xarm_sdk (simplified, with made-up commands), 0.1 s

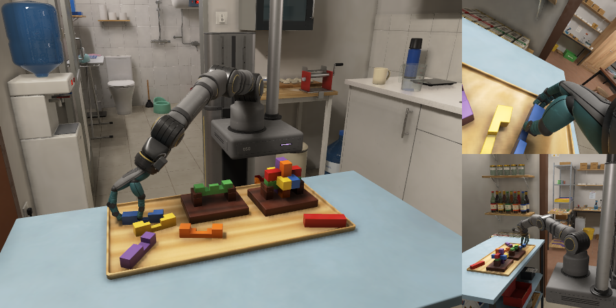R 521 -469 849, 26 -2 -96, -26 -96 -5, 34, tips 13 14 105, 18 59 106, 3 62 105. Base. Camera 1279 -461 1274, -89 29 -35, 31 95 0
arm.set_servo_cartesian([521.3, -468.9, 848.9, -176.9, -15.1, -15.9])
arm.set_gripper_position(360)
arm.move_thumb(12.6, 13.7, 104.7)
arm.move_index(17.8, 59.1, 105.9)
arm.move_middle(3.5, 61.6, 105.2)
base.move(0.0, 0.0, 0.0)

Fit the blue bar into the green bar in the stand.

arm.set_servo_cartesian([521.4, -468.9, 848.8, -176.9, -15.1, -15.9])
arm.set_gripper_position(181)
arm.move_thumb(13.7, 27.7, 101.7)
arm.move_index(17.8, 54.1, 103.9)
arm.move_middle(3.5, 57.6, 104.2)
base.move(0.0, 0.2, 0.0)
